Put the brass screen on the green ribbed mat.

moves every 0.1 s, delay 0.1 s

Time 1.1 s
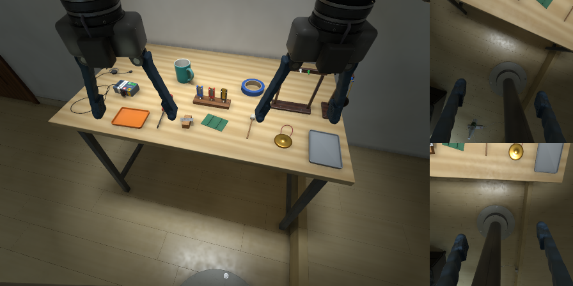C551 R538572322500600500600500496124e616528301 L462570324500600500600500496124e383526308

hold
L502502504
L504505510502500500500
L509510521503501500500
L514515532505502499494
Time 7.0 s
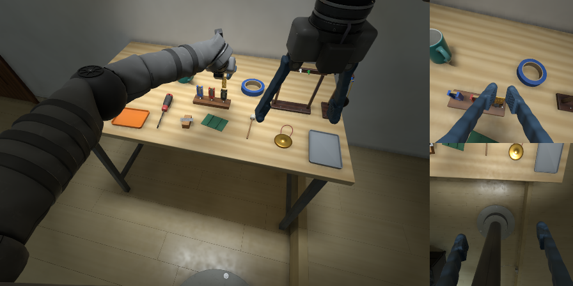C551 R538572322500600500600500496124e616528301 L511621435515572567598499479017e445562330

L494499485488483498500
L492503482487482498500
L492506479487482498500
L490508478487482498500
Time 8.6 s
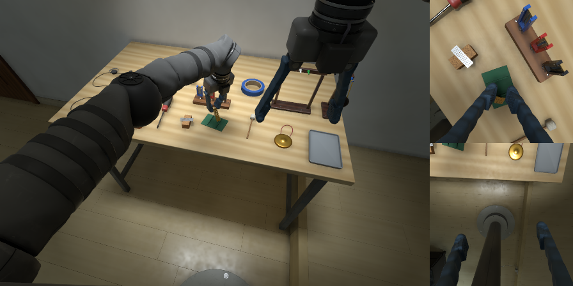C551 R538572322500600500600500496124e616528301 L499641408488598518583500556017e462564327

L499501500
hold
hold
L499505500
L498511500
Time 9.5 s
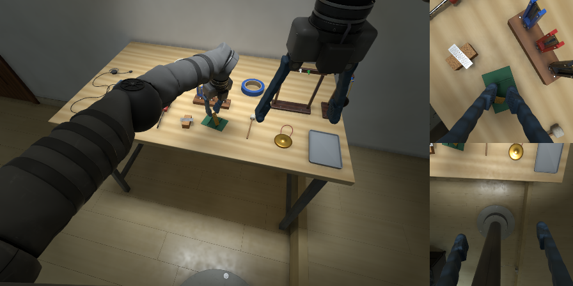C551 R538572322500600500600500496124e616528301 L498647407487597519583500556017e462567327

L495508507505500504500
L495509507505500504500
L496510506505500503500
L496510505504500503500
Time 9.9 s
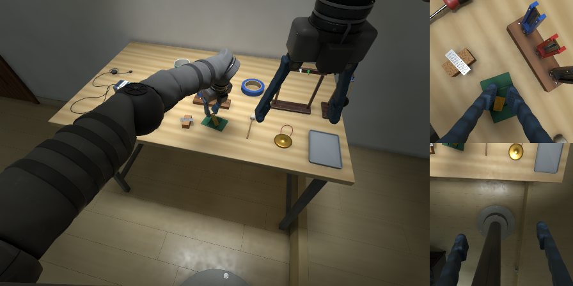C551 R538572322500600500600500496124e616528301 L496650410483595525583500556017e462569326

L497510504504500502500
L497509504504500502500
L498509504503500502500
L498509503502500502500
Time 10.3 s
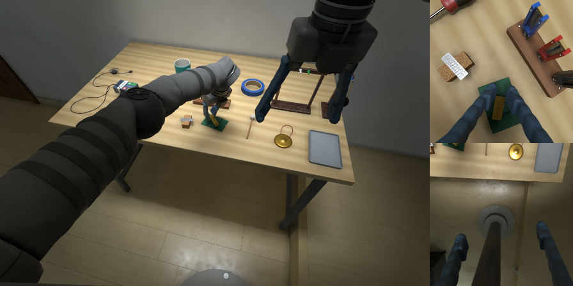C551 R538572322500600500600500496124e616528301 L495654411481594529583500556017e462571326

L499509502
L499509502502500501500
hold
hold
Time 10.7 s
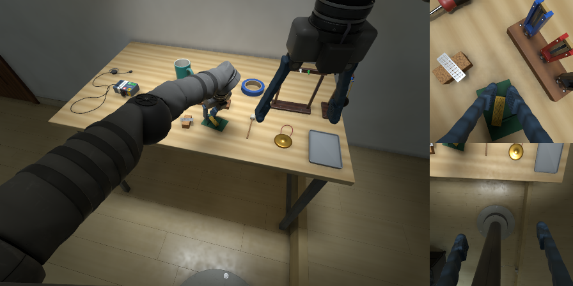C551 R538572322500600500600500496124e616528301 L495657412479593531583500556017e466573324

hold
hold
L499500500499500500513
hold
hold
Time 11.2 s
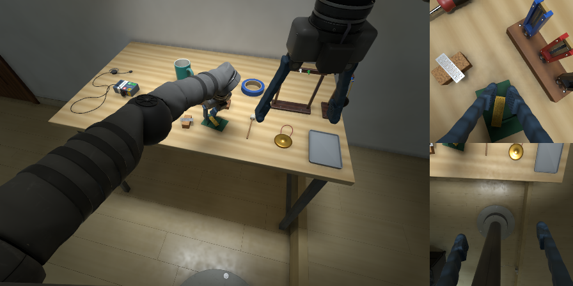C551 R538572322500600500600500496124e616528301 L495657412479593531583500556017e466574324

hold
hold
hold
L500497500
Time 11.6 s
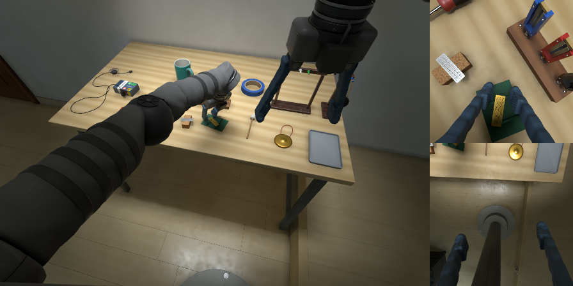C551 R538572322500600500600500496124e616528301 L495657412479593531583500556030e466574324

L500490499
L501477499
L503463497
L504454494e474472511
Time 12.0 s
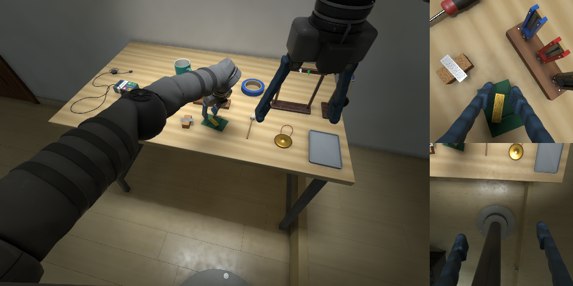C551 R538572322500600500600500496124e616528301 L495652412479593531583500556030e463571325

L505450491e476470510
L506456490
L506467492
L504480494
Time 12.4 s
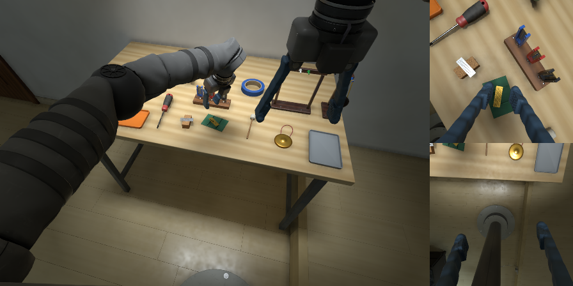C551 R538572322500600500600500496124e616528301 L497635409479593531583500556030e454561329

hold
hold
hold
hold
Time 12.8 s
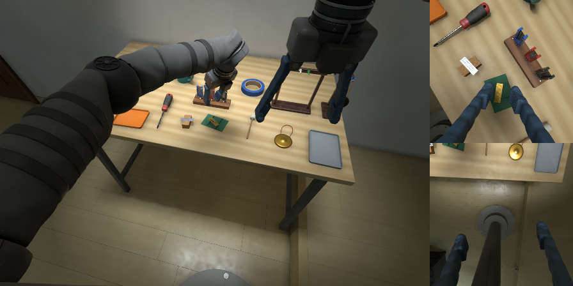C551 R538572322500600500600500496124e616528301 L498632408479593531583500556030e453558330

hold
hold
hold
hold
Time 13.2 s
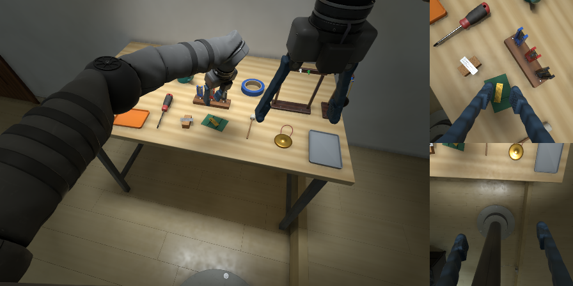C551 R538572322500600500600500496124e616528301 L498632408479593531583500556030e453558330

hold
hold
hold
hold
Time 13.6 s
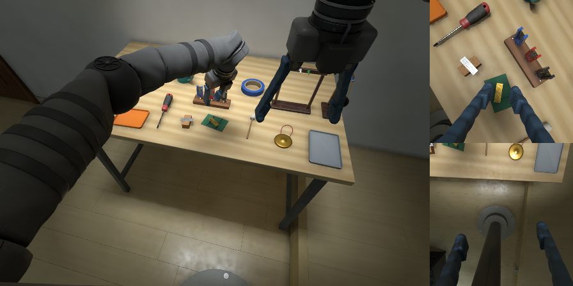C551 R538572322500600500600500496124e616528301 L498632408479593531583500556030e453558330

done
